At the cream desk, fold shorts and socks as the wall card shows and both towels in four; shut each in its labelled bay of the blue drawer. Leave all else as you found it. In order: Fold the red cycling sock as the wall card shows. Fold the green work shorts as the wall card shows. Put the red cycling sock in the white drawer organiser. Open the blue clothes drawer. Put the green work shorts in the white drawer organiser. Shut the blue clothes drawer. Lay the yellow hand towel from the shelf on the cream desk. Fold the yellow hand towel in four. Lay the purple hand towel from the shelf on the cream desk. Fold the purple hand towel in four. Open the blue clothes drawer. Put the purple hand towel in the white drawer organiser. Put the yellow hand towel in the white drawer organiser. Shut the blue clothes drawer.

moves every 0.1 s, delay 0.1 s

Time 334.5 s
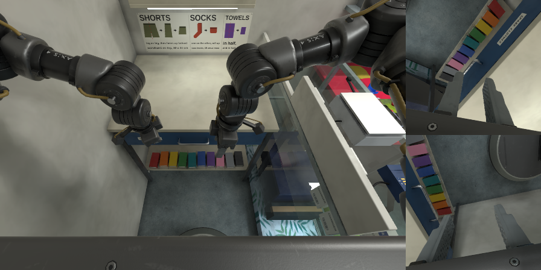C555 R516624326486599500500500400056e582532329 L458627341501596529457474586028e403531325 E500555

hold
hold
hold
hold
hold
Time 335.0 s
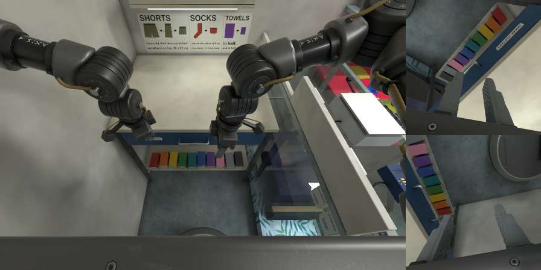C555 R516625326486599500500500400056e582532329 L456623339501596527453477585028e402530324 E500554

B501500499
B509500491
B524500478
B540499463
R503503506 L503502506 B550498454
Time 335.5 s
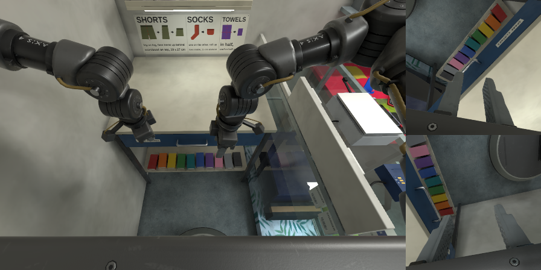C554 R516624327486599501500501400056e584532333 L456622340501596528453476585028e404530331 E500555

B553498451
B548498457
B536499467
L499497494 B520499482
R497497493 L497497493 B511500495
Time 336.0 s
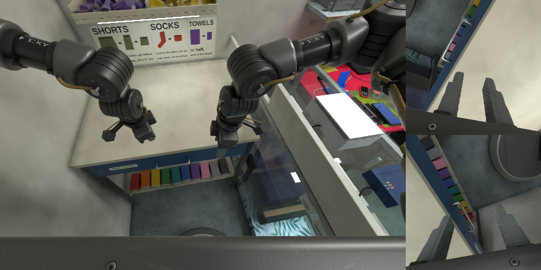C555 R516625325486599499500499400056e582532327 L456623338501597526453477586028e402529322 E500554

B516500500
R498498497 B531500501
B545500500
L502506511 B553500501
B555500500
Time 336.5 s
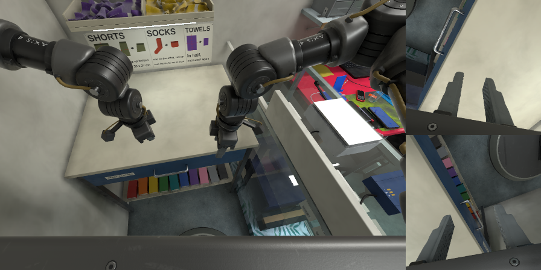C554 R516624326486599500500500400056e582532333 L456623340501596527453476585028e402530328 E500555

B548500500
B535500500
B519500500
B511500505
B516500515
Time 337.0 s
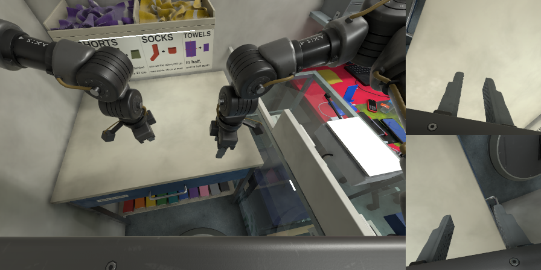C555 R516625326486599500500500400056e582532329 L456623339501596527453477585028e402529324 E500554

B532501529
L498503505499499500500 B545501541
R497504509 B553502547
B553502546
B545502540
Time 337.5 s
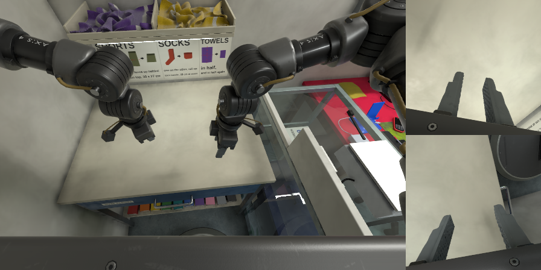C555 R516625325486599500500500400056e579532332 L456623339500596526453477585028e400529324 E500554

B529501526
B513500512
R503497492 L502497493501501500500
L503497494
hold
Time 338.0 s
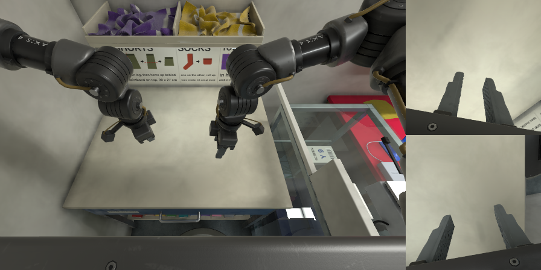C555 R516624325486599500500500400056e582532329 L456623339501596527453477585028e402530324 E500554

hold
hold
hold
hold
hold
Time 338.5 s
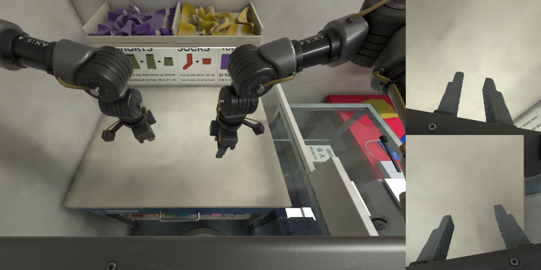C555 R516625325486599500500500400056e582532328 L456623339501596526453477585028e402530323 E500554

E503491
E510468
E519439
E525418
E525418
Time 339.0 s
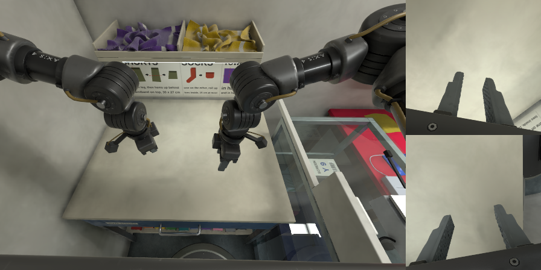C546 R520627323486599500495500400056e586535323 L461626339502596526457477587028e406532326 E503546

E518440
hold
hold
hold
hold
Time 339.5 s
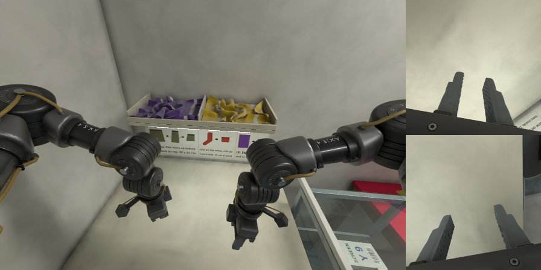C532 R527632319486599501488500401056e592540315 L469631339504596526463477590028e413537330 E507532

hold
hold
hold
R500497500 L500497500
R500491500e500491500 L500491500e500491500
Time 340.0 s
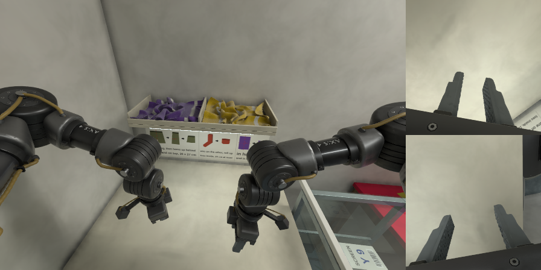C532 R527632319486599501488500401056e592540315 L469630339504596526463477590028e413537330 E507531

R500484500e500483500 L500483500e500484500
R500476500e500477500 L500476500e500477500
R500472499e501474499 L500473499e499474499
R500473499e501475499 L500473500e500474499
R500476500e500477500 L500476500e500477500
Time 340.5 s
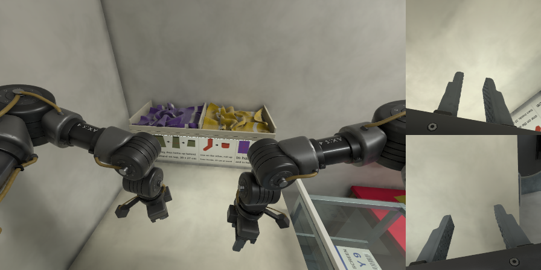C531 R527630319486599501488500401056e593540315 L469629340504596526463477590028e413537330 E507531

R500477500e500477500 L500477500e500477500
R500479500e500478500 L500479500e500479500
R500480500e500479500 L500479499e500479500
R500480500e500480500 L500480499e500480500
R500481500e500481500 L500481500e500481501
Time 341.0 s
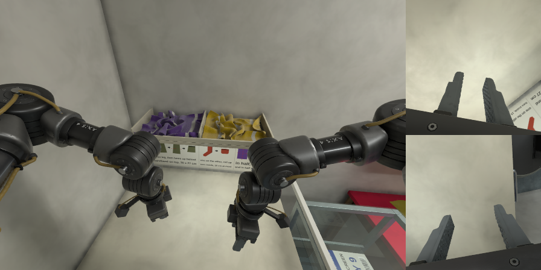C531 R527631319486599501488500401056e593539314 L469629340504596526463477590028e413537330 E507531

R500479500e500479500 L500480500e500479500
R500479500e500480500 L500480500e500479500
R500481500e500481500 L500481500e500481500
R500485499e500484501 L500485499e501484501
R500491500e499489501 L500491500e501490502
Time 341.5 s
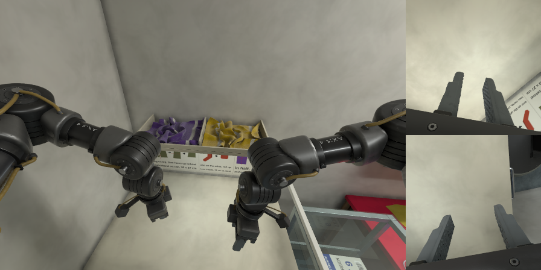C531 R527631319486599502488500401056e593539315 L469629340504596526463477590028e413536330 E507531

L500497500
hold
hold
hold
hold
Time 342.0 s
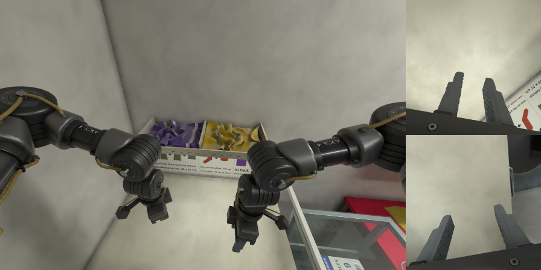C532 R527633319486599501488500401056e592540315 L469631339504596526463477590028e413538330 E507531

R505491508503494498492 L505491506501496498520
R511483517505488495500 L510484514503492496500
R514478522507484493500 L513479519503490496500
R514477522507483493500 L513479518503490496500
R513477522507483493500 L512478518503489495500
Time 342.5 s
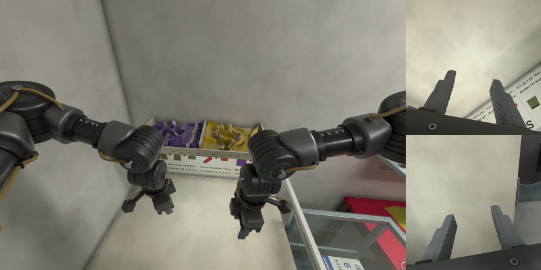C532 R532624328494599508511509401048e592532313 L474623347506595531450476583048e415534330 E507531

R514477522507484493500 L512478517504489495500
R513478521507484494500 L512478517504490495500e510480496
R514477521507484494500 L512478517504490496500e513475495
R514477521507484493500 L512478518503490496500e512478495
R514478522507484493500 L513479518503489495500
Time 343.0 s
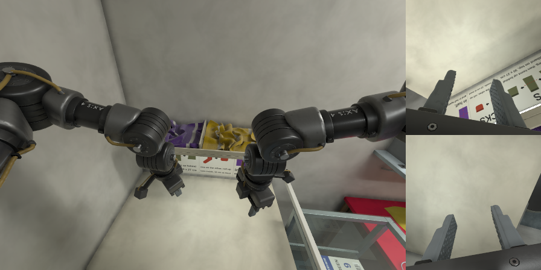C531 R539613339501598519539517410048e592522310 L480612356507592537434476571048e419525328 E507531

R514478523507484493500 L513479519503489495500
R513479524507484494500 L512481519504490495500
R513480525507484494500 L513481520504490496500
R513482525507484494500e503487492 L513482520503490496500
R513483526507484493500 L515483521503490495500
